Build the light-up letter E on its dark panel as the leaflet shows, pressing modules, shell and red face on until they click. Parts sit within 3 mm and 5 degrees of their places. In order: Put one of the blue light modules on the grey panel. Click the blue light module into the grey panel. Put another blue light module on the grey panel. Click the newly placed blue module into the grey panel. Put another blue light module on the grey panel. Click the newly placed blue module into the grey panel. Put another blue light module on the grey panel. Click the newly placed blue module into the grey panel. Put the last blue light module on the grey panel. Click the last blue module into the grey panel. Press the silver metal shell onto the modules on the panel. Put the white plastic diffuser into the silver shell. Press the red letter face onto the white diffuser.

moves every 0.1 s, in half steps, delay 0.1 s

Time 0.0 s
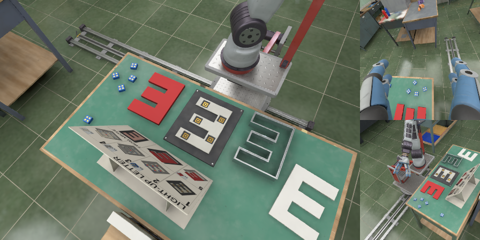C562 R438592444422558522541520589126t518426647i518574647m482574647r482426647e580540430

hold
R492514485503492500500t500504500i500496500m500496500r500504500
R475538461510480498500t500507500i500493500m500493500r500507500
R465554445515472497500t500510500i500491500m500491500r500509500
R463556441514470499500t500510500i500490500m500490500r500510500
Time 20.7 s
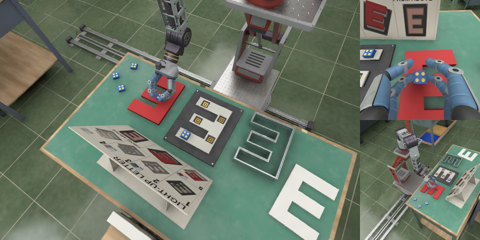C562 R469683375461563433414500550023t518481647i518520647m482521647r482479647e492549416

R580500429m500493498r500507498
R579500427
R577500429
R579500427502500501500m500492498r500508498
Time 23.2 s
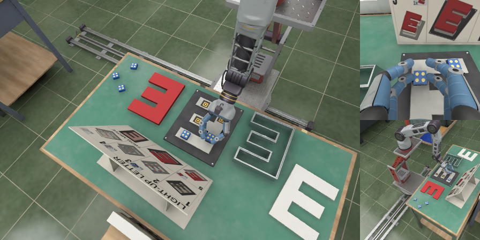C562 R516686331459563434415500553023t518481647i518520647m482521647r482479647e542553372

R500510500
R500506500m500487496r500513496
hold
hold
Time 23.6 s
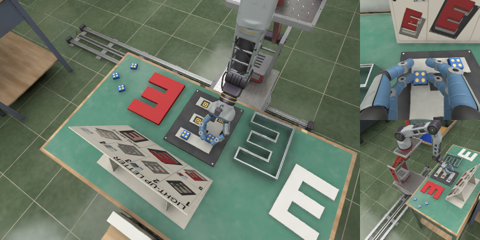C562 R516688331459563434415500553023t518481647i518520647m482521647r482479647e542554371

Rt500498500i500502500m500488496r500512496
Rt500495500i500505500m500492496r500508496
Rt500492500i500508500m500497497r500503497
Rt500490500i500510500m500502497r500498497
Rt500491500i500509500m500505499r500495498
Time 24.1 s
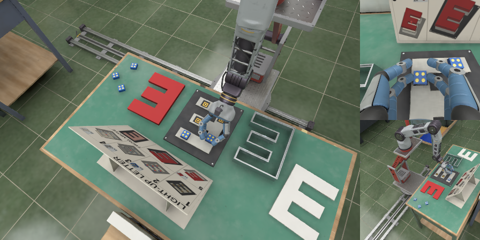C562 R516688331459563434415500553036t518474647i518525647m482521645r482478646e542554371

Rt500495500m500507500r500493499
Rm500508501r500492501
Rm500507502r500493502
Rm500505502r500495502
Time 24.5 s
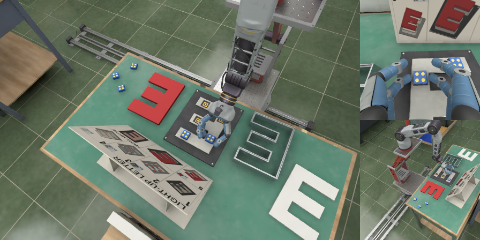C562 R516688331459563434415500553049t518467647i518533647m482530646r482470645e542554371

R499494502m500503501
R495488503
R485482508
R474480515
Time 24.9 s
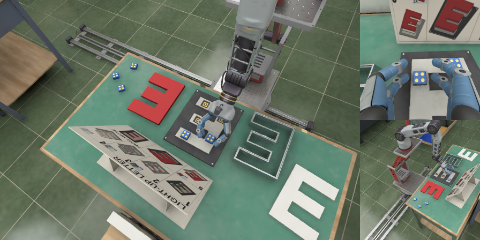C562 R516686332459563434415500553050t518467647i518533647m482533647r482467646e541552373

R472488518
R475504518
R484516510
R495522503
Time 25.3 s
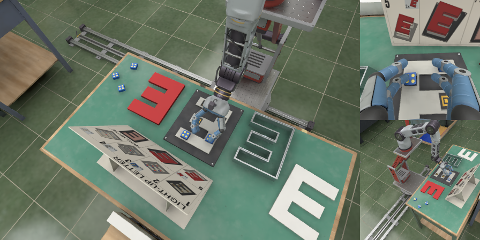C562 R510685335459563434415500553050t518467647i518533647m482533647r482467646e535552375

R500518503
hold
hold
Rr500500502
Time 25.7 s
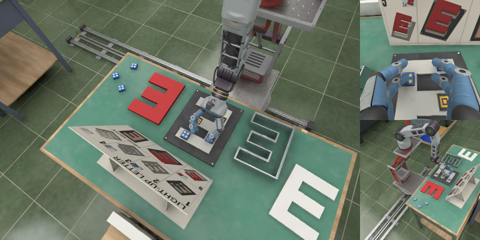C562 R510686335460563433415502553050t518467647i518533647m482533647r482467645e534552375

hold
hold
R481496513505504504500r500499503
R460482529505508504500
R437476541502512504500r500502501
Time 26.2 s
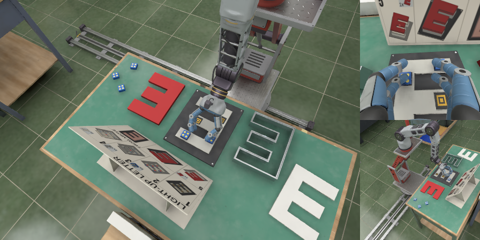C562 R505684339458563435417501555050t518467647i518533647m482533647r482465648e531550378

R427482551500516503500r500502499
R418490554500520500500
R417496556500520500500
R417500556500520500500
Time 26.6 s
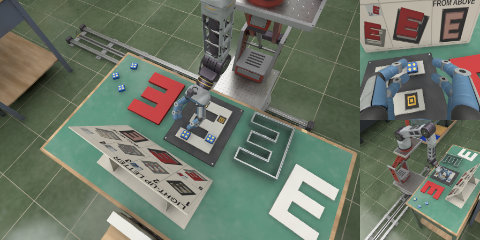C562 R488681350449563441425501566050t518467647i518533647m482533647r482468647e520548386

R419500557502520501500
R419500557502520501500
R416500557500520500500
R416500557500520500500
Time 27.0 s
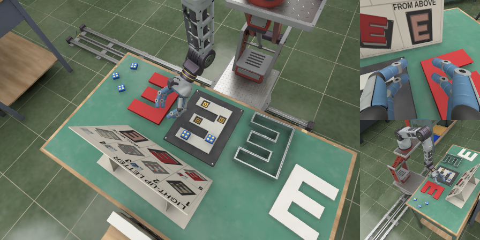C562 R467682365440563451437500577050t518467647i518533647m482533647r482467647e508548396

R417500556500520500500
R417500556500518500500
R417500556500518500500
R419500557502520501500
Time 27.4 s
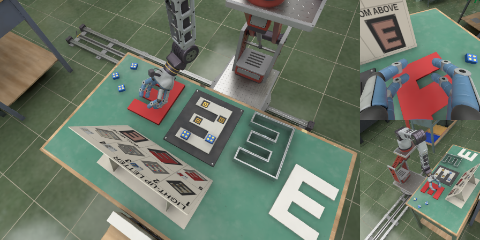C562 R449681378434563460448501585050t518467647i518533647m482533647r482467647e499548407

R419500557502520501500
R417500556500520500500
R417500556500520500500
R417504556500520500500
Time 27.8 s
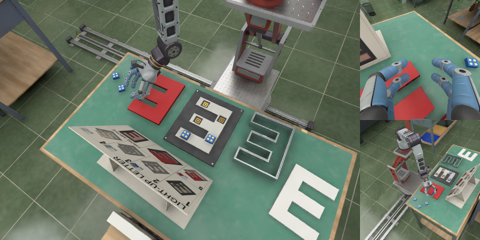C562 R433682389429563469460500592050t518467647i518533647m482533647r482467647e492549417

R420508556500518500500
R432516547502516501500
R447522536502514501500
R471516520
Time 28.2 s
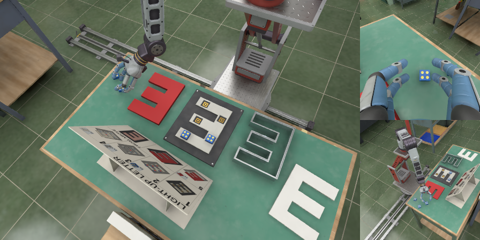C562 R416685400426563478472500596050t518467647i518533647m482533647r482467647e486554423

hold
hold
hold
hold
hold
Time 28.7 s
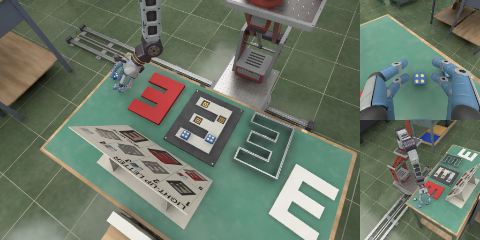C562 R416685401426563478472500596050t518467647i518533647m482533647r482467647e486555424

hold
R500514497t500504500i500496500m500496500r500504500
R498526496t500507500i500493500m500493500r500508500
R498528496t500510500i500490500m500490500r500511500
R498522499t500505500i500493500m500490500r500506500
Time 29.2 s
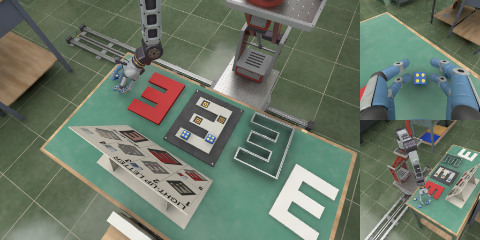C562 R416690400426563478472500596033t518476647i518525647m482525647r482476647e485559423

R500514500t500505500i500495500m500495500r500506500
Rt500502499r500503499
Rt500510497i500487496m500488496r500514495
Rt500517493i500475489m500475489r500526488
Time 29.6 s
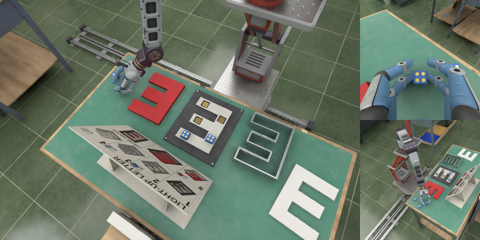C562 R416691400426563478472500596023t518481646i518519646m482522647r482479646e484561423

Rt500521490i500469484m500467483r500534483
Rt500511495i500483492m500471487r500529487
Rt500489505i500516507m500499501r500500501
Rt500488506i500517508
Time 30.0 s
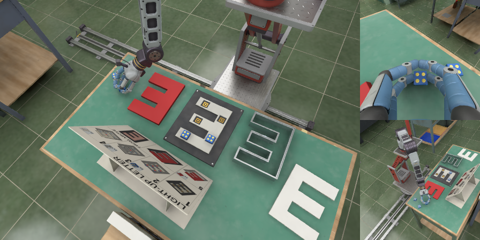C562 R416691400426563478472500596006t518487644i518509643m482522647r482479646e484561423

Rt500490504m500498501r500500501
Rr500502500
R503496497m500496500
R520478488500496500500r500503500
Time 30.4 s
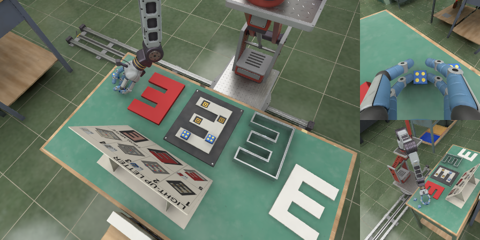C562 R417691399426563478472500596023t518480646i518519647m482521648r482478647e485560423

R542458478500490500500m500496499r500504500
R568458465500482500500m500495498
R587474455498478499500r500505499
R596488450498478499500r500505498
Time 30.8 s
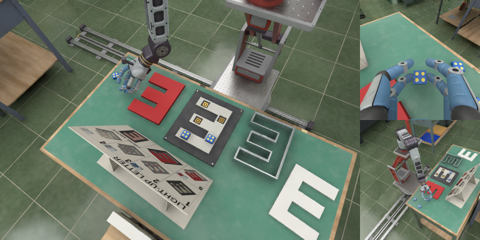C562 R430684392429563470461500592023t518480646i518519647m482521647r482478648e490551419

R596494450500476500500r500506498
R598498451500476500500r500506498
R598500451500476500500m500495498r500506498
R596500450500476500500m500494498r500507497
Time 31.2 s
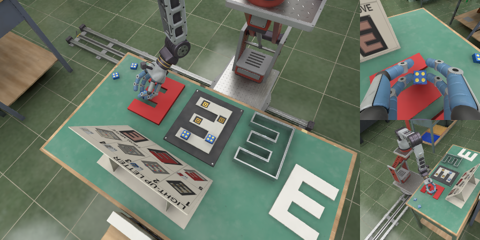C562 R452683381435563458445500584023t518480646i518519647m482521647r482479647e496549410

R596500450500476500500
R596500450498476499500
R596500450498476499500m500493498r500507498
R596500450500476500500
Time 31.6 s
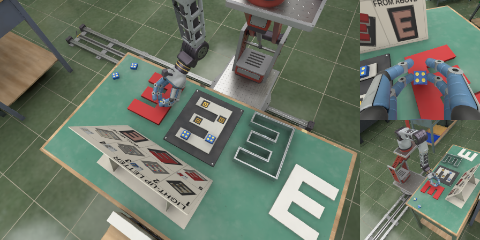C562 R473683370444563447431500573023t518480646i518519647m482521647r482479647e505549399

R596500450500476500500r500508498
R596500450498476499500m500492498
R595500451498476499500
R585504457500478500500
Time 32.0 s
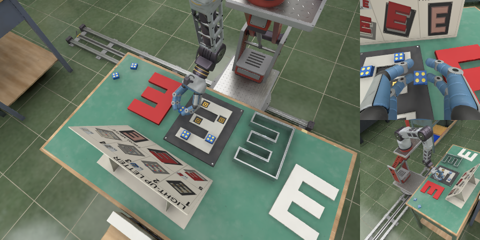C562 R495683358454563438419500559023t518480646i518519647m482521647r482479647e516550388

R568508465500482500500m500491498r500509498
R538506479500490500500
R514502493m500491497
hold
